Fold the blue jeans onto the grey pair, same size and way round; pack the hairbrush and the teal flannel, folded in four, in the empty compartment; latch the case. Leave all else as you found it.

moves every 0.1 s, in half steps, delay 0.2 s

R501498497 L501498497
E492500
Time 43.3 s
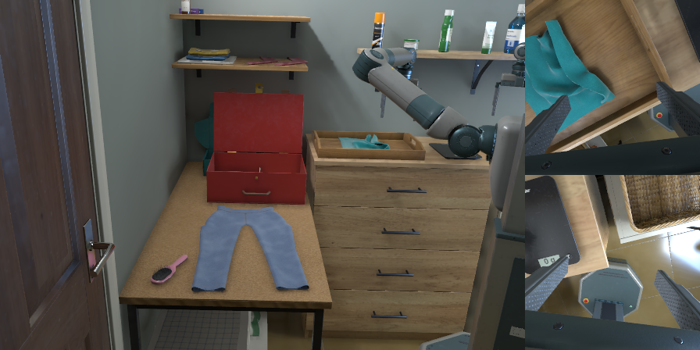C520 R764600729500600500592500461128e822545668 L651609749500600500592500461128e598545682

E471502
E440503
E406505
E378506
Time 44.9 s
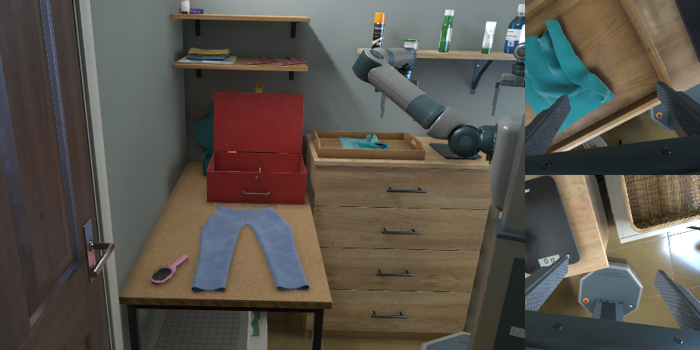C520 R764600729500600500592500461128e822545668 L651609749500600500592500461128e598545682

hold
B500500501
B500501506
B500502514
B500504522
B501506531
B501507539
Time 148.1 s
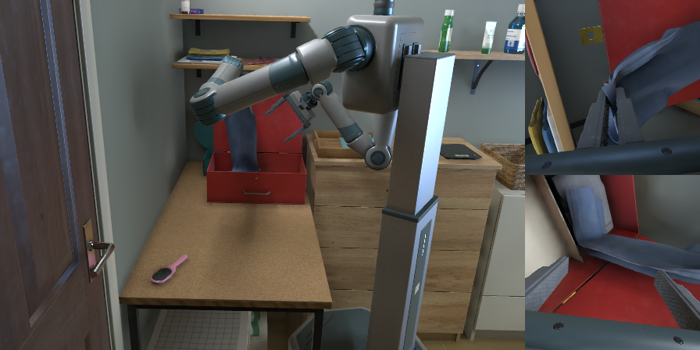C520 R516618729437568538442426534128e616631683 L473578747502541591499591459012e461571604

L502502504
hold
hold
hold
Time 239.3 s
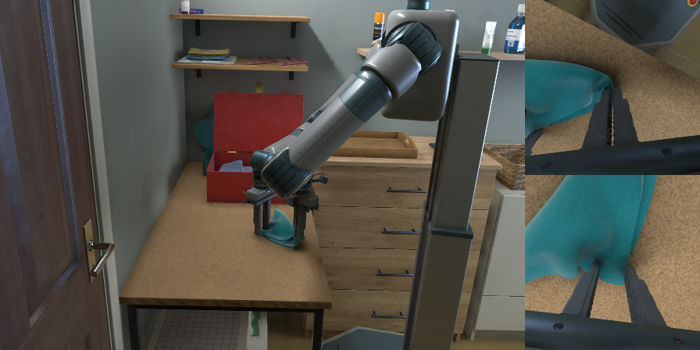C520 R501689628500600500441501419037e557604688 L533682599500600500555500417004e516594519

R475504506
R477506505500500502503
R481506506
R487506505
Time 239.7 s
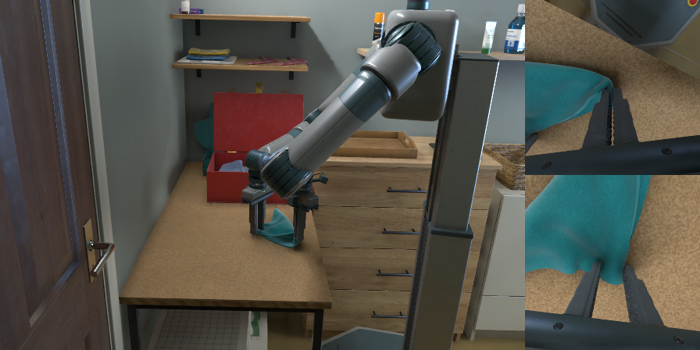C520 R497690629501600500441500420034e555602687 L533681599500600500555500417004e516594519

R491506506
hold
hold
hold
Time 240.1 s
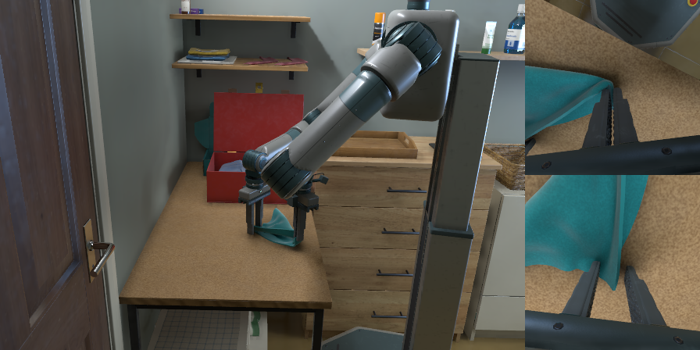C520 R495690629501600500440501420037e554602686 L533681599500600500556500417004e516594519

hold
hold
hold
hold
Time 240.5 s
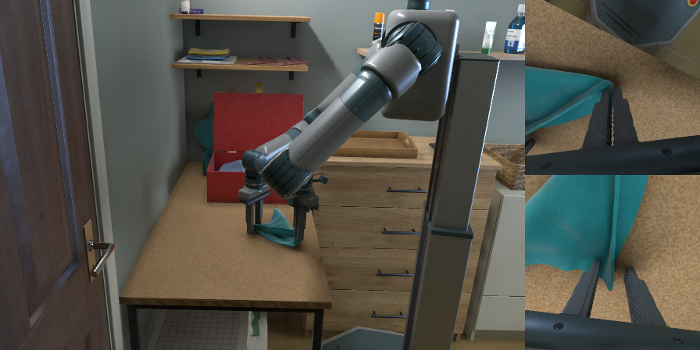C520 R495690629501600500440501420037e554602686 L533681599500600500556500417004e516594519

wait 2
R498504502
R500504500498498502495
R502504500
R504502499498498502490
R506502499
R508502500498500502494
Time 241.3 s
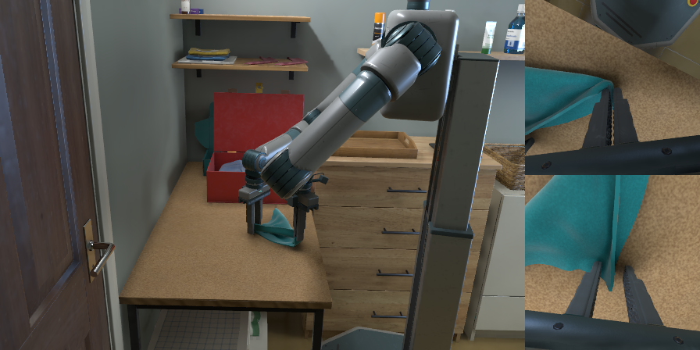C520 R496690629501600500441501419027e554602687 L533681599500600500555500417004e516594519

R509502504
R510504506498500502493
R512504510
R510504510500500500495
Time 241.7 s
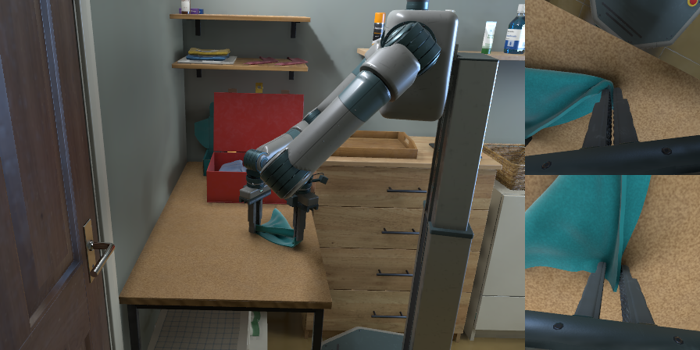C520 R496689630500600500441500419015e555602688 L533681599500600500556500417004e516594519

R511504512
R508504510500500500495
R508504510
hold
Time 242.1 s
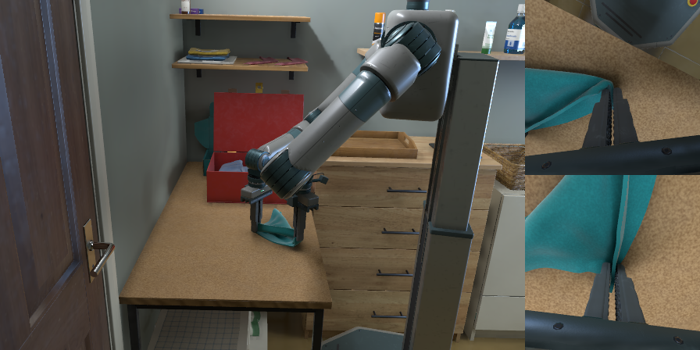C520 R497689631500600500441500419004e556602690 L533681599500600500556500417004e516594519

hold
R506504507
hold
hold
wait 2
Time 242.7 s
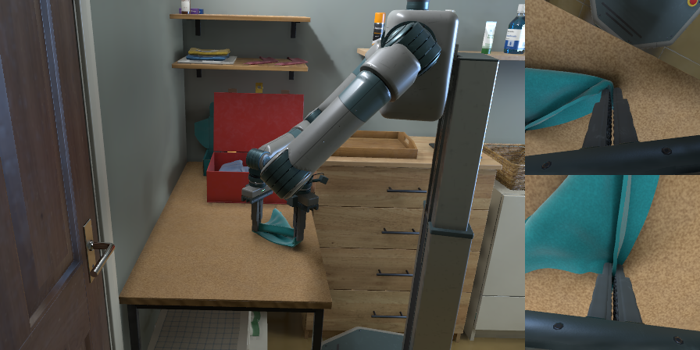C520 R497689631499600499441499419004e556602691 L533681599500600500556500417004e516594519

hold
R505496505502502500500 L500494500500496500500
R506484507500504500500 L500490500498492502500
R503462505498508500500 L498478498498486502500
R501440504497510503500 L495468497497478505500
R498420502497514503500 L490458494497472505500
R497412503495516505500 L484450491495466505500
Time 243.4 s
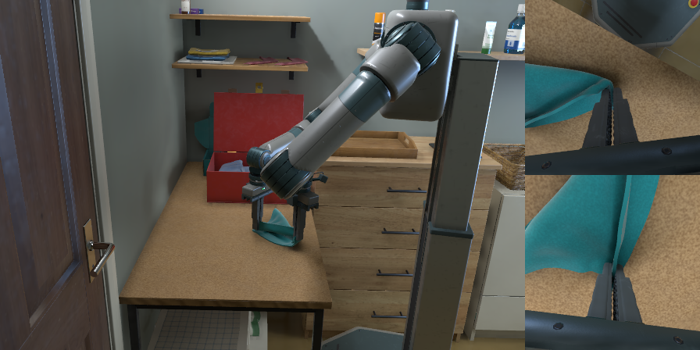C520 R498686632499600499439498421004e557602693 L533679599499600500560500420004e516594519

R495410503495520505500 L478444486495464507500
R493414504495522505500 L472440486498464509500
R488418503495526505500 L463436482498464511500
R484422504495530505500 L454430480500466510500
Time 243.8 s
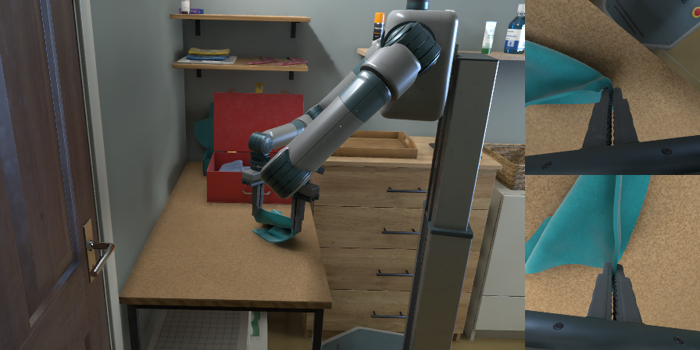C520 R497672633495600496431494427004e557599698 L529671597496600497574501433004e515592517

R480424504495532507500 L443426474500466510500
R477426505494532508500 L436426469501466512500
R475430506494532510500e494496501 L429428469501466512500
R475434506495532507500 L427430467501466512500
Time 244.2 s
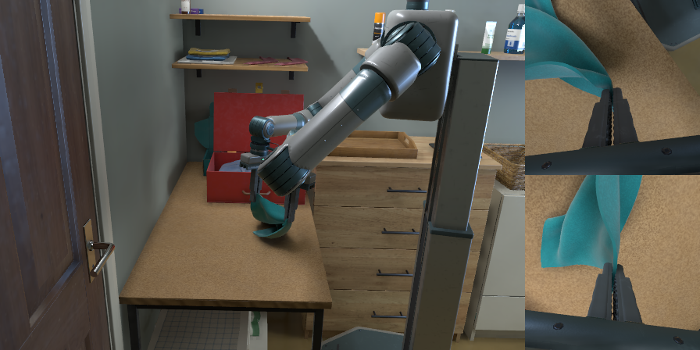C520 R494658633491599495420489441004e556597701 L521659594491600496586506449004e513588513

R474440502495532507500 L426434470501468512500
R471442500496532509500 L424438470503468512500
R471446498496532509500 L424444474505472511500
R471450498498534509500 L422448474507476511500
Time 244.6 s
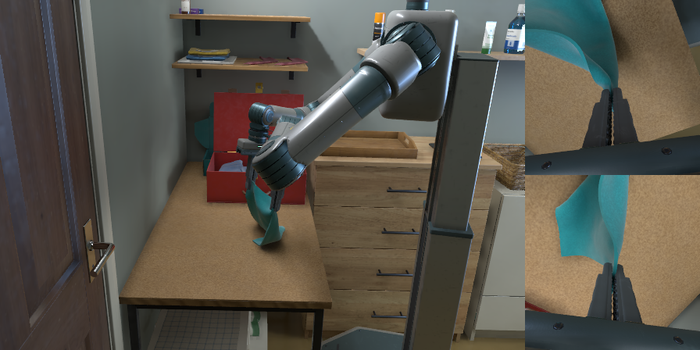C520 R489647634485599494411484457004e555597700 L508648588485599495594512467004e510582508

R470452494498534509500 L422452474508480510500
R470454492498534509500 L419454475510482510500
R467456489498534509500 L417456476510482510500
R466460487498534509500 L415460476510480510500
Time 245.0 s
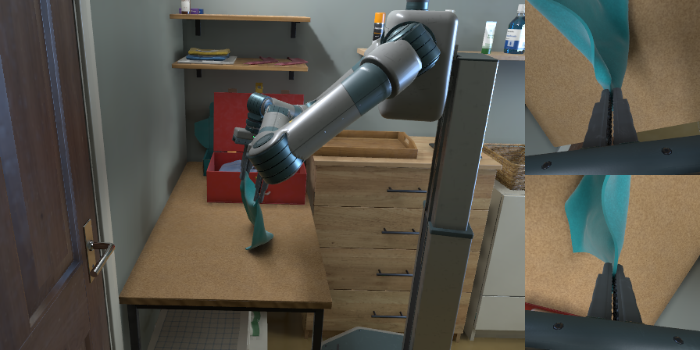C520 R483639634479598496405479476004e552596697 L495639584480598496596519481004e508576501

R466466487497530507500 L419464479508482510500
R471470488499526506500 L426470482508484510500
R479478490499520506500 L446478488506488509500
R487486495499514504500 L463486492
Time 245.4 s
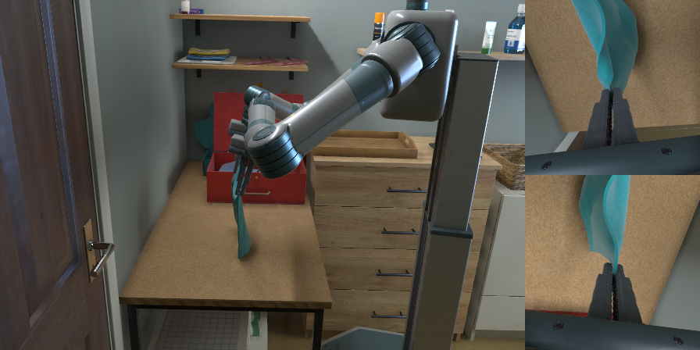C520 R477633631474597499404474494004e548595691 L480633580475597500597525493004e508571497

R496492499498508502500 L481492496501494504500
R498496500
hold
L502498502500500500500
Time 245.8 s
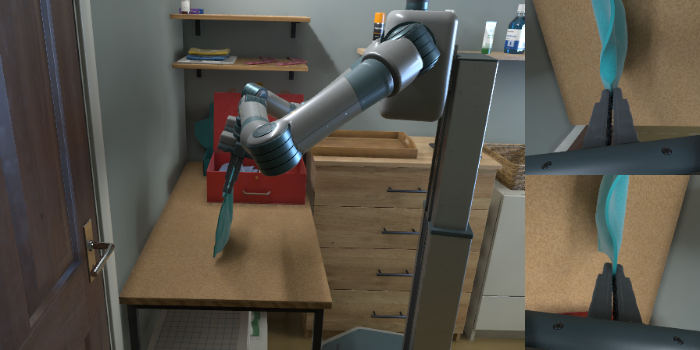C520 R475631630472596501404472502004e547595689 L474631579472596500596528498004e508570496

hold
hold
hold
hold
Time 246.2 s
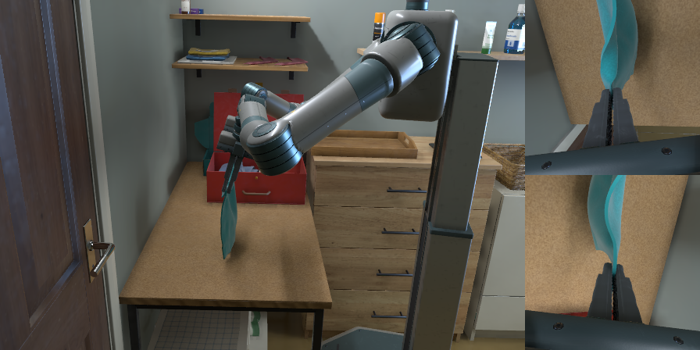C520 R475631630472596500404472502004e547595689 L473631579472596500596528498004e508570496

hold
hold
hold
hold
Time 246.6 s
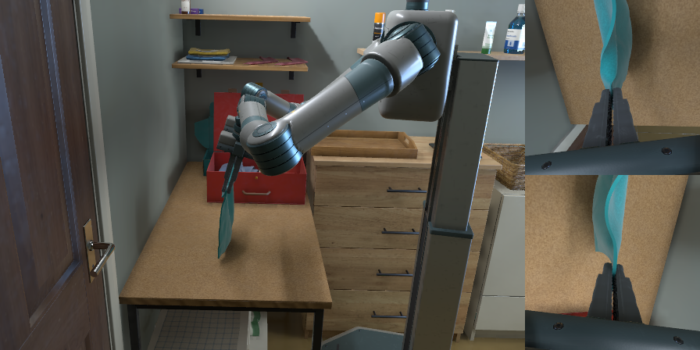C520 R475631630472596500404472502004e547595689 L473631579472596500596528498004e508570496

hold
hold
hold
hold
